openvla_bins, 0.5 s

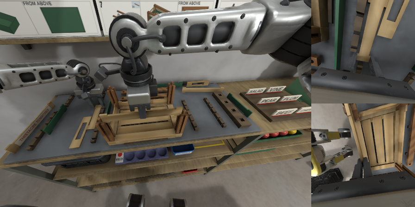R -41 31 327, 1 72 70, -13 -69 71, 5. L -309 10 560, -1 71 70, -99 9 -10, 37. Base. Camera 425, 0 -71 -70

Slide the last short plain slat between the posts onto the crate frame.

128 137 137 128 128 128 0 128 128 128 128 128 128 62 128 128 128
